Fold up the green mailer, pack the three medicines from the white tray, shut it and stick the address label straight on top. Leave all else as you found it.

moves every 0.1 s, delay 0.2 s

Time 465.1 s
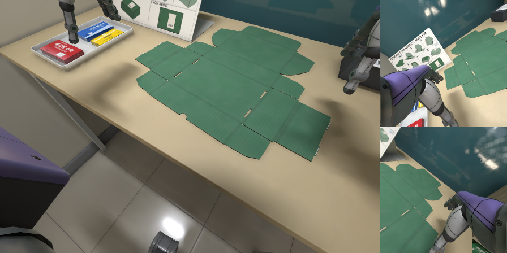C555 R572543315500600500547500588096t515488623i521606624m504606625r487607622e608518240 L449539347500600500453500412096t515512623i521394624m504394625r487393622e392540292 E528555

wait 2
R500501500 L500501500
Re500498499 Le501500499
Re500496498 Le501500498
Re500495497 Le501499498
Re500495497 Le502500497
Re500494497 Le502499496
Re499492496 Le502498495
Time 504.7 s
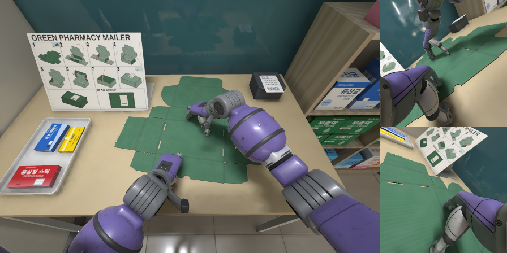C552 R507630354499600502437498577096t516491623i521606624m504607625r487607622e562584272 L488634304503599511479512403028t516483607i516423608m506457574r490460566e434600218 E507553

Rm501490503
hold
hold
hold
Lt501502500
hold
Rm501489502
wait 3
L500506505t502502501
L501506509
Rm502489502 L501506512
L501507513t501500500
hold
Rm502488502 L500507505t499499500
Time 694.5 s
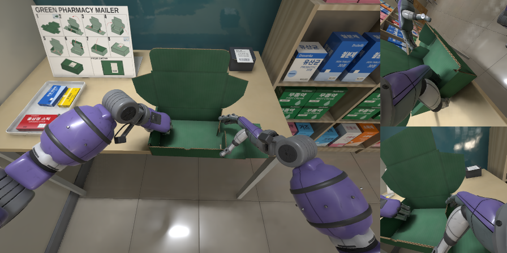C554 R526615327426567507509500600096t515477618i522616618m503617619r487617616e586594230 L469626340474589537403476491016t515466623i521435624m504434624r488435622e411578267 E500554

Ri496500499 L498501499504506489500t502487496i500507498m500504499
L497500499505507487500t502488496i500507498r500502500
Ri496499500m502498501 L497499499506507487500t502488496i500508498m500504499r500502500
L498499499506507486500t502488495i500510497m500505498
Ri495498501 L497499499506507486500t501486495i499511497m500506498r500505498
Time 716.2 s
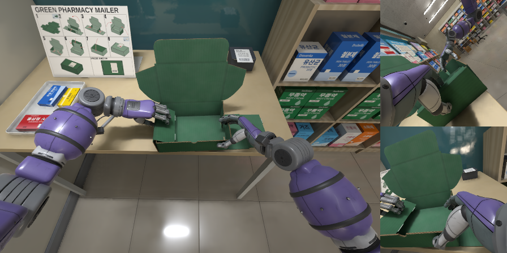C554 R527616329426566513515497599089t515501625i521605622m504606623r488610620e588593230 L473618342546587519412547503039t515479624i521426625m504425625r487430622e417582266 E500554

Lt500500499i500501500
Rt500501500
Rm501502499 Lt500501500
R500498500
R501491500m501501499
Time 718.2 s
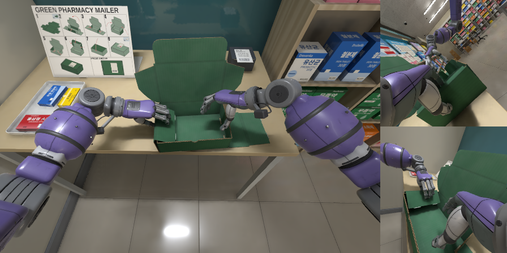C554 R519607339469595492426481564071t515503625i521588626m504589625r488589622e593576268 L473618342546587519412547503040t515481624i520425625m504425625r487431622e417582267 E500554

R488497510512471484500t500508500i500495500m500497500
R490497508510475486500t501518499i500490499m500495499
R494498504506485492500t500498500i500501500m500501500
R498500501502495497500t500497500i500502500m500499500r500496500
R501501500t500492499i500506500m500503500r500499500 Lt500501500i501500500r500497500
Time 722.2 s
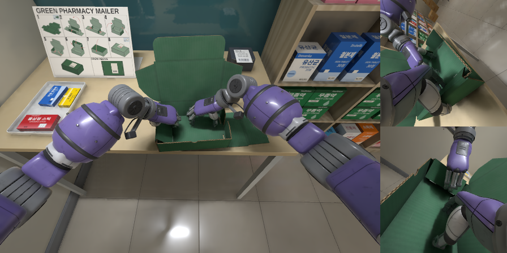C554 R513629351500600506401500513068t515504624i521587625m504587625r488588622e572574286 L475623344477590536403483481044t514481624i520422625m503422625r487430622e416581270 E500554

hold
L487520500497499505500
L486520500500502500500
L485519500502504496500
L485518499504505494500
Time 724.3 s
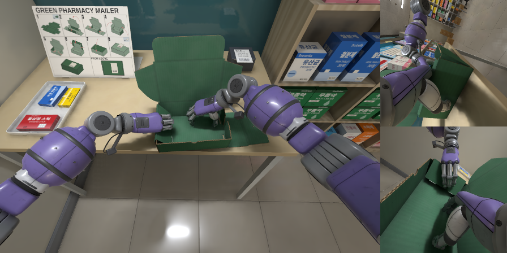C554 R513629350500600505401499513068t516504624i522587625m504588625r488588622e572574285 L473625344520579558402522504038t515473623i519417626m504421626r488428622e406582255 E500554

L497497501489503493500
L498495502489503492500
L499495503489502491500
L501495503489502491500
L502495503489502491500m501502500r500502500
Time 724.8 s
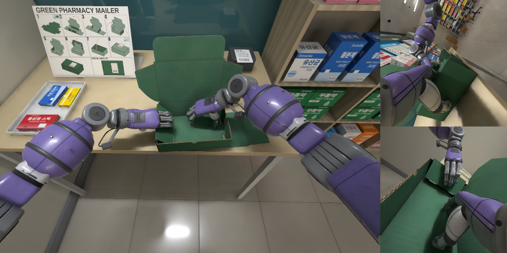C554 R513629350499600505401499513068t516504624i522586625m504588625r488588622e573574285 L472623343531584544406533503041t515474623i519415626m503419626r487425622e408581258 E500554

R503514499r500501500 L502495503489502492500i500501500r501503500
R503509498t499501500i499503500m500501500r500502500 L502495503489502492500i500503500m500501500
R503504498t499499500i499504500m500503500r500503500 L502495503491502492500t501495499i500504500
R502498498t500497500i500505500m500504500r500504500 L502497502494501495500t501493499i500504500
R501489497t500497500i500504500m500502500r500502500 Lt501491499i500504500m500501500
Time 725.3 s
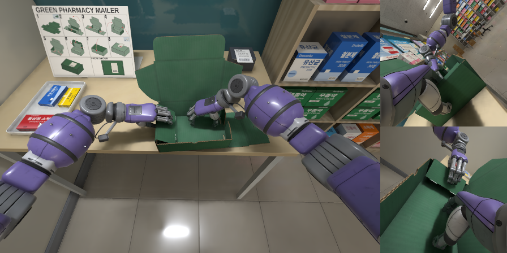C554 R513629350500600505401499513068t515505624i521587625m504588625r488589622e573574284 L474620343545585526412547499045t515479624i519417626m504421626r488427622e411581263 E500554

R501473495t500493500i500508500m500506500r500506500 Lt500492499i500504500
R502460494t500489500i500511500m500511500r500511500 Lt500493499i500505500r499503499
R502456493t500485498i500512498m500516499r500512499 Lt500493498
R502458493t500484495i500514494m500517496r500516496 Li501505500
R502463494498503501500t500485493i500514492m500517492r500513495 Lt499493498i501505499
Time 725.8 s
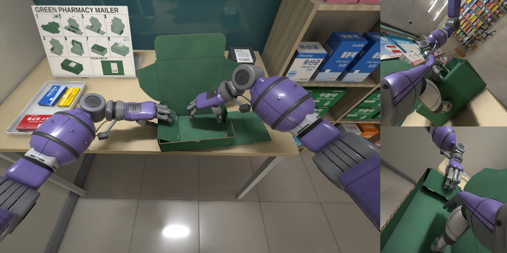C554 R514619348500600505401500513087t515496624i521599626m504597625r488598622e578572284 L474619343548585523413549498039t516475624i519421626m504421626r488427622e412581265 E500554

R504473495496507503500t502483491i500515491m500517489r500518489
R506486497493512507500t499483488i500515490m500513490r500517487e512497494 Li500505499
R508497498491517509500i500514489m500511491e513503489 Li500505499
R510501499490520509500t499495494r500507494 Li500506499r501501500
R509502498491520509500t500498497i500504496
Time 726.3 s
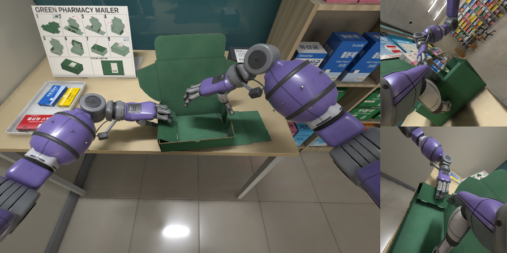C554 R516603345494600499403495526096t515467611i521623613m504625612r488626608e584568284 L474620343547585523413549497037t516474623i520422625m504422626r487428622e412581265 E500554

R509501499491520510500r500502499
R509502498491519510500 Lt500493498
R509502498491519510500
R509501498491519509500
R509501499491519509500 Li499506500r500501500
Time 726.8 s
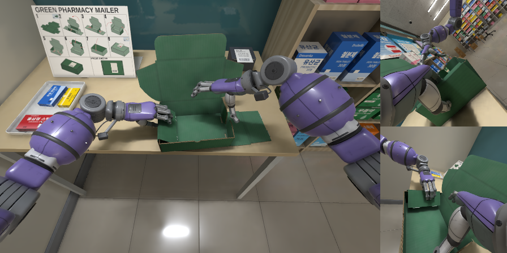C554 R520602344475596488420487559096t515464607i521629607m504630608r488631604e590572276 L474620343547585523413549497037t516474623i520423625m504422626r488427622e412581265 E500554

R509502498491519509500
R510502498490520509500 Lt500492499
R509501497491520509500
R509502497491520509500 Li500506499
R508502497491519510500
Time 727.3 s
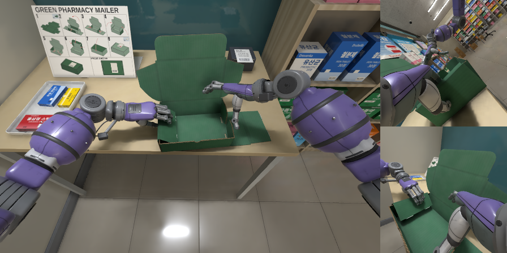C554 R524602343455588485448488585096t515464607i521629607m504630608r488631604e595575268 L474620343547585523413549497037t515474623i519423626m504422626r488427622e412581265 E500554

R509502498491519510500 Lr499501500
R509502497491519509500 Lt500493498i501507499
R509502497490519509500
R508501497491519509500
R508502497491520510500
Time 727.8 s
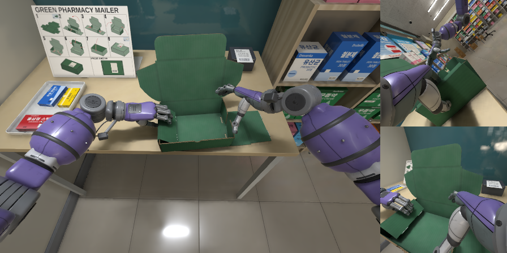C554 R528603342437577491482497598096t515464607i521629607m504630608r488631604e598578258 L474620343547585523413549497037t515474623i520423626m504422626r487427622e412581265 E500554

R507501497492518509500 Lr501501499
R504501498495510505500 Lt501492498
hold
hold
R500500500500500500500
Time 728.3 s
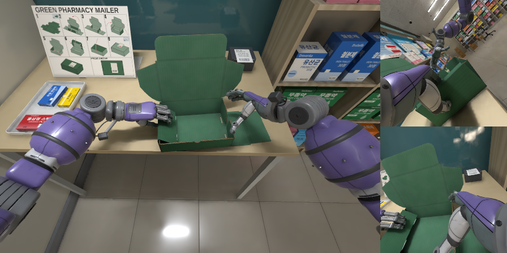C554 R531603341426567500508509599096t515464607i521629607m504630608r488631604e598582250 L474620343547585523413549497036t515474623i520423626m504422626r488427622e412581265 E500554

Li499507499
hold
Lr500500501
hold
R500500499 L499501501
R500499499
R500499499
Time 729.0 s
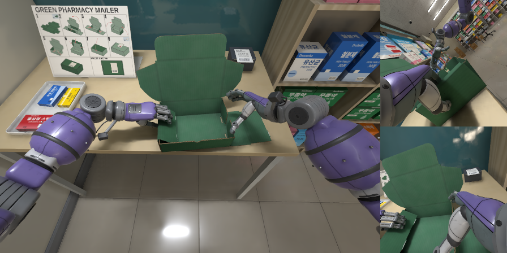C554 R531603341426567500508509599096t515464607i521629607m504630608r488631604e598582250 L474620343547585523413549497036t515474623i519423625m504422626r488427622e412581265 E500554

hold
hold
R502511501501499500500 Lr500501499
R504522502503498500500 Li501507499
R504528502504498500500
R502526500505498500500
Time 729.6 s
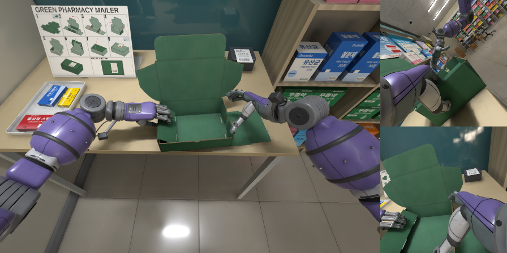C554 R531604341426567500508509599096t515464607i521629607m504630608r488631604e599582250 L474620343547585523413549497036t515474623i519423625m504422626r488427622e413581265 E500554

R500518499505497500500
R498511498504496500500 Lm500501500
R497506498504495500500 L501500500500500498500t501495498i499504499m500498499r499498500
R497506498503495501500 L503500500500499496500
R498505497503497501500 L504500500500499495500t501496499m500498500r500498500
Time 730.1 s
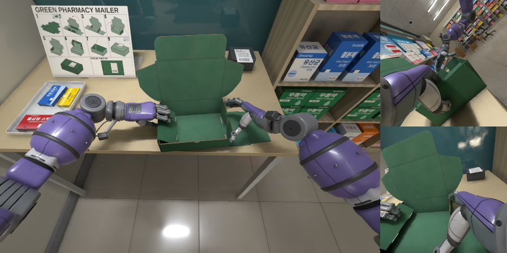C554 R531614341426567501502501600096t515464607i521629607m504630608r488631604e597584247 L474620343547585523413549497036t515474623i520424625m504422626r488427622e413581265 E500554

R500506496502499500500t500503503i500498503m500497503r500497503 L504500500501499494500i500503500
R500505496t499509507i500492507m500492507r500491507
Rt498512510i500488510m500488510r500487510 Li500502500
R499504499t497512508i499486510m501487509r500488509 Lt502494499i500502500
R499504500t496511507i499493504m501494504r500495504 Li500501500
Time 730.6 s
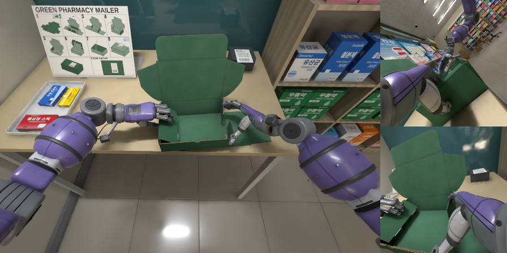C554 R531616340425566501498497600096t518465609i522628609m503627611r488627608e598583247 L475620344553581525417556497040t515476623i519424625m504420626r487425622e414583264 E500554

R499504500t496504503i499493504m501495503r500496503 L502500500
R499504500t495501499i499497501m500500499r500496503 Li500500499
Rt495501499i499496501m500499499 Lt503494499i500500499
R500503500t496503501i499494503m500497501r500496502 Li501500500
Rt496503502r500496502 Li500500501
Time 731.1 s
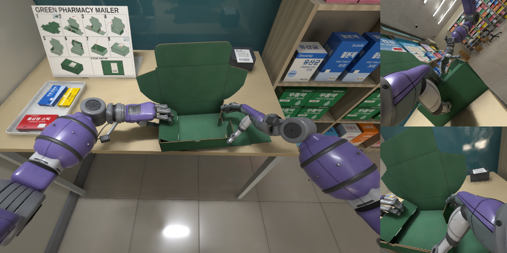C554 R531616340425567500498497600096t520471614i522617618m504616619r488615617e598583247 L475620344553581525417556497040t515476623i519423625m504420626r488425622e414583264 E500554

Rt496503502i499494504m500497503
R500502500t496505502i499493503m500497502r500497502
Rt497506502i498492503m500496502r500497502
R500502500499499500500t497506503i498491504m500496502r500496501
Rt498506503i498492504m500496502
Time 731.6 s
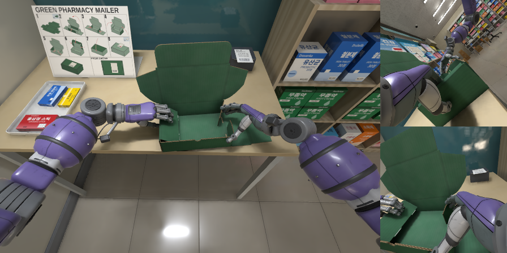C554 R531616340425566501498496600096t518477617i523614620m504612622r488609620e598583247 L475620344553581525417556497041t516476623i520421626m504420626r488425622e414583264 E500554

Rt499507503i498491504m500496502r500498500 Lt500494500
R500503499499500500500t499506502i498491503m500496501r500498500
Rt499503501i499491503m500497501r500497500 Li500502499
Ri498492503m500497501r500495500 Lt500495499
R499503500t499500500i498494503m500499501
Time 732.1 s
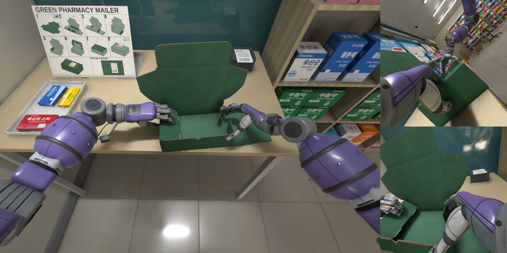C554 R532616340425566501498496600096t516485620i523609622m504606624r488605622e598583247 L475620344553581525417556497040t516476624i520421626m504420626r488425622e414583264 E500554

Rt499499500i498495502
Rt499498499
Ri498497501m500501500
Ri498497501 Lt499496499i500502500
hold
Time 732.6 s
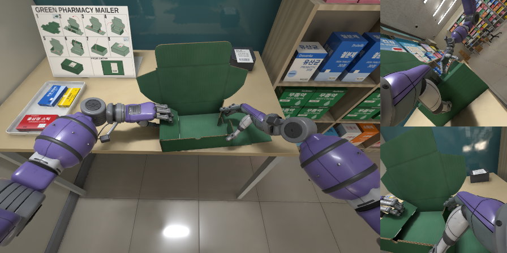C554 R532616340425566501498496600096t515483620i523607624m504604625r488600622e598583247 L475620344553581525417556497040t516475624i520421625m504420626r488425622e414583264 E500554

Rt500500501
hold
Lt499496499
Rt500501500
Li500502501
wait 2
Lt499497499
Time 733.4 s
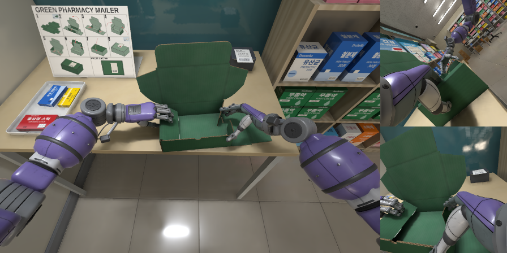C554 R532616340425566501498496600096t515481619i523607624m504605625r488600622e598583247 L475620343553581525417556497040t516476623i520421626m504420626r488425622e414583264 E500554

hold
Li500501499
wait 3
L503501501499498507500t499502501i501501500m500502500
L505500501499496514500t500503501m500501499r500501500e487490502
L506500501499495517500t500496500i501504500m500503499r500502500
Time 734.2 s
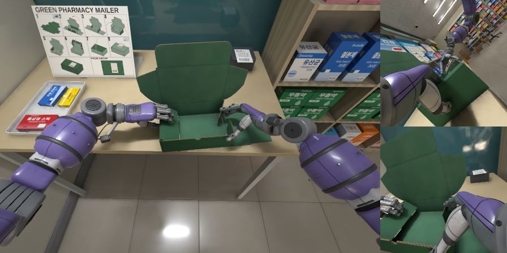C554 R532616340425566501498495600096t515481619i523607624m504605625r488600622e598583247 L476620343553581525417555496041t515476623i519422625m504420626r488425622e414583264 E500554

L505501501499495517500t501493499
L505501501500496517500
L505501501501496517500t501492499m500502500r500501500
L504502500502497517500t501491499i500503500r500501500
L502504500502499517500t501490498m500502500r500501500
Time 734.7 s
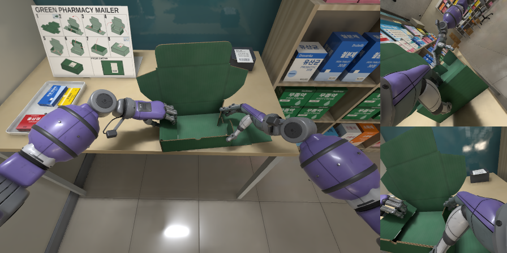C554 R532616340425566501498495600096t515481619i523607624m504605625r488600622e598583247 L477620344527593526406531489039t515478624i521424625m504423625r488427622e409577266 E500554

L502505500502499518500t501488498i500504500m500502500r500502500
L502507499503498518500t501488497i500505499m500503499r500502500
L501509499503497517500t501488498i500506499m500503500r500502500
L501512499503496516500t501488497i500505499m500503500r500502500
L501512499502496514500t502488497i500504499m500503500r500502500
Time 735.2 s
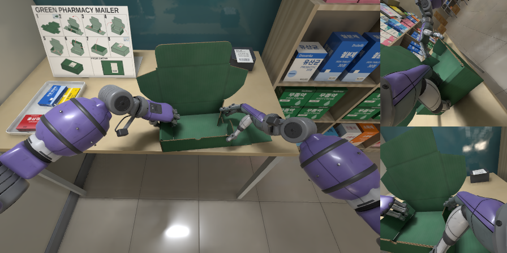C554 R532616340425566501498496600096t515481619i523606624m504605625r488600622e598583247 L476622344496595531401501485030t515473623i521428625m504426625r488429622e409574271 E500554

L501511499501496512500t502487496i500505499m500503499r500502500
L501508499500497509500t503487496i500505499m500503499r500502500
L501507499499498506500t503486496r500502500
L502504499499499503500t504486496i500503500m500502500
L501504499t504485496i500503500m500502500r500501500
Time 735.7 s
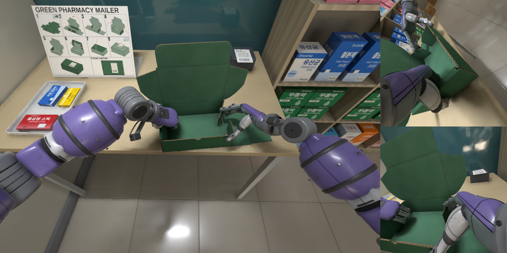C554 R532616340425566501498496600096t515481619i523606624m504605625r488600622e598583247 L475627344471590533405478478018t515466622i520436624m504431624r488432622e413575273 E500554

Lt504484495i500505499m500503500r500502500
L501504499t504483495i500506499m500504500r500502500
L501503499502503495500t504483494i500507498m500504499r500503500
L500502498505506491500t504483493i500507498m500504499
L499502498507507488500t504482493i500508498m500504500r500503500
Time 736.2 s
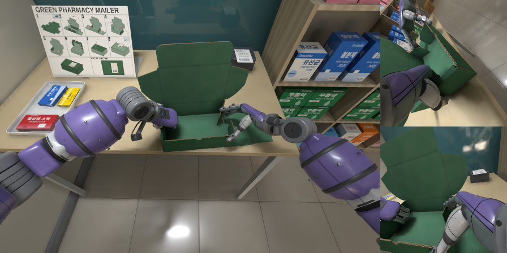C554 R532616340425566501498496600096t515481619i523606624m504605625r488600622e598583247 L474627344470590533405477477008t516460622i521439624m504436624r488435622e414575274 E500554

L499501498508507488500t504482492i500509497m500503499
L499501498508507488500t504481492i499511497m500504499r500502500
L498501498508508487500t504480491i499513496m500505498r500505498
L498501499507508487500t504479490i499514495m500506498
L498500499507507488500t504478490i500515495m501507498
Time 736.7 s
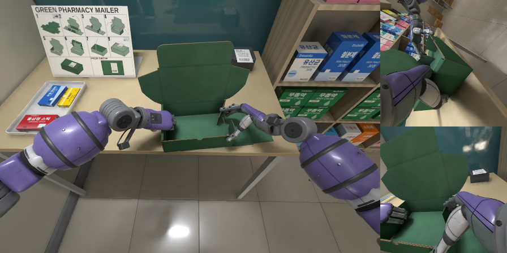C554 R532616340425566501498496600096t515481619i523606624m504605625r488600622e598583247 L474627343493588547401499487004t516458621i521439624m504438624r488438622e406575266 E500554

L497500499508507488500t504477489i500516494m501507497
L497500500508506489500t504476488
L497500500506504493500t503475487i499516493m500507496
L498501500t503473486e498500497
hold
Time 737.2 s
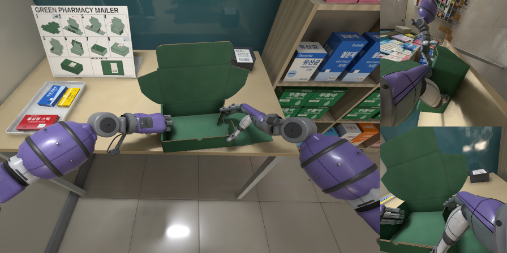C554 R532616340425566501498496600096t515481619i524606624m504605625r488600622e598583247 L474626343515581556402519499004t518459622i522441625m505439624r487439621e401574260 E500554

hold
L501504499506498503500t501475487i498514494m500506497r501504499
L504506498510495508500t500480491i498511496m500504498r501503499
L507508498513494511500t500483492i498510496
L508511498514492513500t499484493i499509496
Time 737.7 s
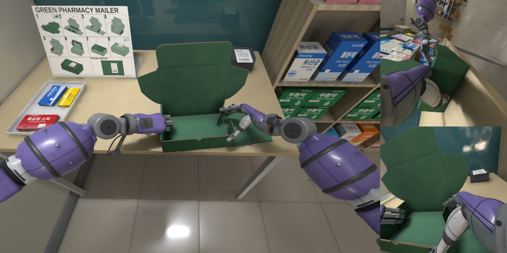C554 R532616340425566501498495600096t516481619i524606624m504605625r488600622e598583247 L474626344511580559401516497004t518458622i521440625m504439624r488438622e400573261 E500554

L506514499515492512500t499484493m500503499r500503499
L503516499515493509500t499483493i500507498m500501500
L502517500512497506500i500506498
L500518500t499482493
Li500504498
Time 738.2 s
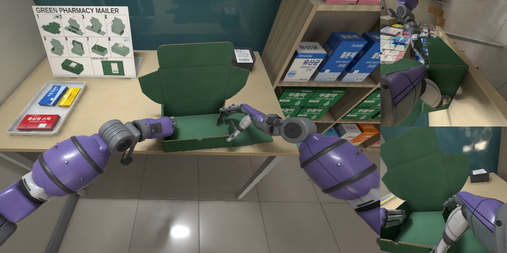C554 R532616340425566501498496600096t515481619i524606624m504605625r488600622e598583247 L475626344492571570401502486006t519463623i520443623m504441623r488441621e406582255 E500554

Lt499482493m500499500
hold
L500519500i500504499
L500521501t499483493
L500523501
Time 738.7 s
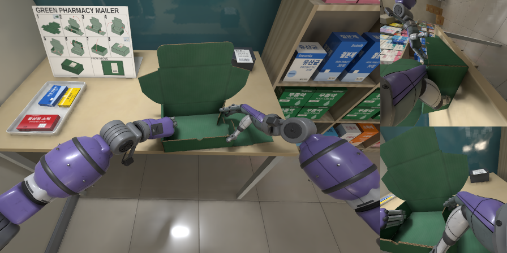C554 R532616340425566501498496600096t515481619i524606624m504605625r488600622e598583247 L476626344491571570401501486006t518463624i520443623m504440623r488441621e407583254 E500554

L499525500
L499526500
hold
R500501502500500500500 L500501502500500500500
hold
R500501502 Lt503482494i500505498m500501500
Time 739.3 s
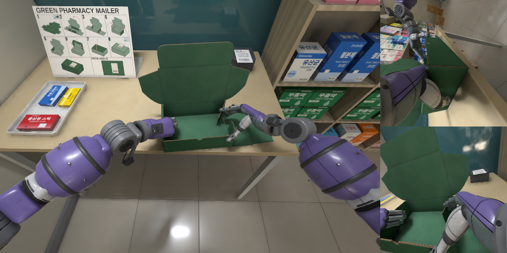C554 R532616340425566501498496600096t515481619i524606624m504605625r488600622e598583247 L476626344491571569401501486007t517464624i520444623m504440623r488441621e407583255 E500554

Lr500501500
Lt501484494
Lt501483494i500507498
L501500501505502501500r500502499
L501499502t500490497i500504499r500501500
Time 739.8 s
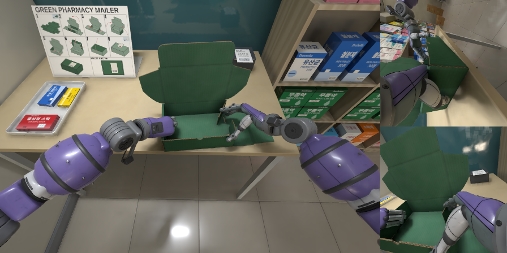C554 R532615340425566502498495600096t515481619i523604625m503605625r488600622e598583246 L476626343491573568401501486005t516462624i521443624m504441623r488440621e407582255 E500554

L501499502t499498499i500500499r500499500
L501499501502501500500t499500500i499499500m500499500
L500499500501501500500t498501499i499498500m500498500r500498500
L500499500500500500500t499501499i500498500m500497500r500497500
L500499500t499501499i500498499m500497500r500497500
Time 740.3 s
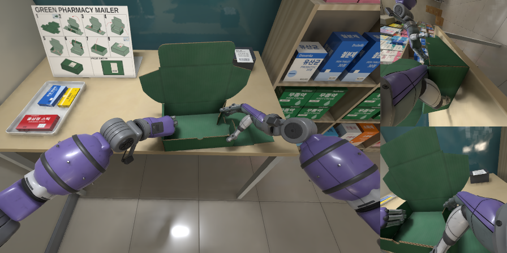C554 R532615340425566502498495600096t515481619i522604625m503605625r488600622e598583246 L476625344491571570401500487008t517465624i521442624m504441623r488440621e407582255 E500554

L500499500499500499500t500502499i500498499m500496500r500496500
L499500500m500499500
Lt500501500m500501500
Lm500502500
Li500502500
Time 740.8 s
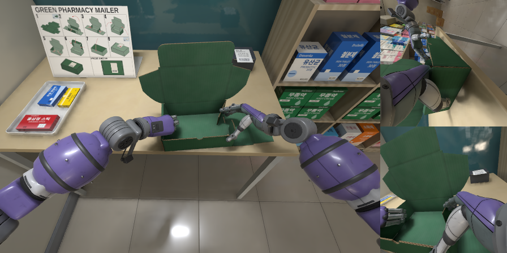C554 R532615340425566502498495600096t515481619i522603625m503605625r488600622e598583246 L476624344492572569401501488017t516468623i521436624m504436623r488435621e406581256 E500554

Lt500499500i500503500
Lm500501500
L499501500
L499502500i500503499m500501500
hold
hold
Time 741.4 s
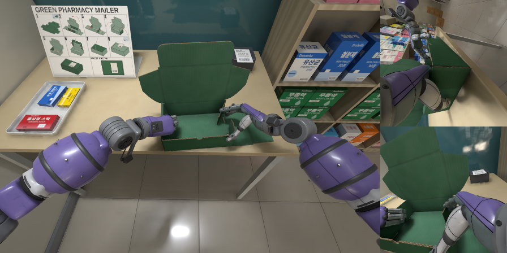C554 R532616340425566502498495600096t515481619i522603625m503605625r488600622e598583246 L476624344492572569401501488016t516468624i521436624m504437624r488435621e406581256 E500554

Lm500501499
Lt499501501i500497501m500499502r500500501
L499500500t499498501i500495502m500497502r500503501
L499500501499501500500r500504500
L499500501498501499500t499495500m500498500r500505500
L499500501498501499500t500495500r500505500
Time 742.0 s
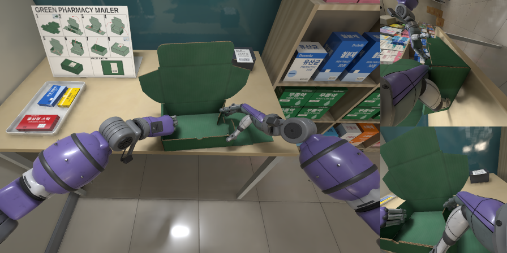C554 R532616340425566502498495600096t515481619i522603625m503605625r488600622e598583246 L476625344492572569401501488018t516468624i521434625m504436625r488435622e406581256 E500554

L499500501t500496499i500504499m500502500r500501500
L499500502499501499500t502482493i500512496m500506498r500504498
L500500501500501499500t503471486i500518494m500509497r500505498
L501501500502501499500t504468483i499517494m500509496r500506498
L502502499503501499500t504472485m500507497r501507498
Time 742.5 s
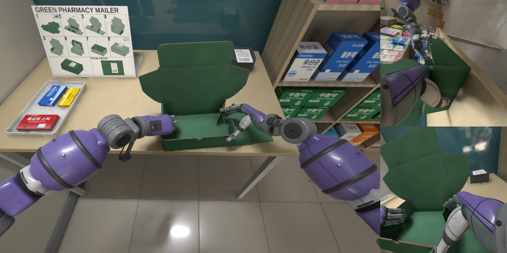C554 R532616340425566502498495600096t515481619i522603625m503605625r488600622e598583246 L475625344494574567401502489012t515463624i521436625m504437625r488439622e405579257 E500554

L502502500504501499500
hold
Lt503471485i500512496
Lr500507497
hold
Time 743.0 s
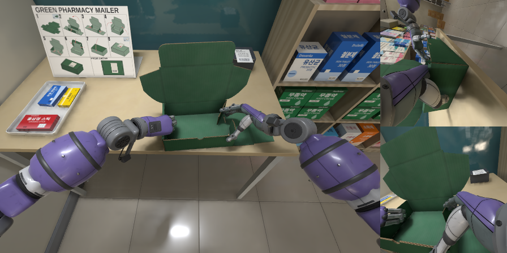C554 R532616340425566502498495600096t515481619i522604625m503605625r488600622e598583247 L476625344495572569400503490004t516460623i520441623m504440623r488440622e405580256 E500554

hold
L502506500504500500500
L502510500505500501500
L502513500506499502500
L502516500506499503500t504470484i500513494r500505498
L502517500
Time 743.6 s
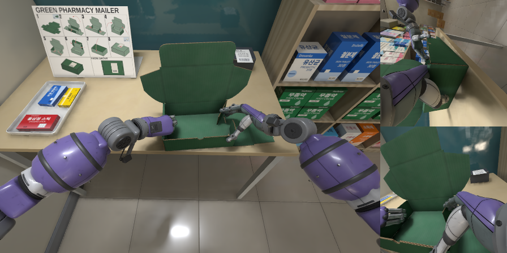C554 R532616340425566502498495600096t515481619i522604625m503605625r488600622e598583247 L476625345495571570401503490004t515460623i520442624m504440623r488441621e405580256 E500554

L502518500
L501519500506501501500
L501520500
Li499512495
hold
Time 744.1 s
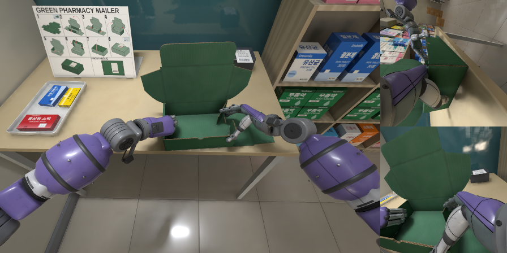C554 R532616340425566502498495600096t515481619i522603625m503605625r488600622e598583247 L476625345493570571401502489004t515461623i521443623m504441623r487441621e407582256 E500554

hold
R501496502
R502491501
R503488501
R503486501t500503501m501499500
R500478500t500508503i500498501m501497501
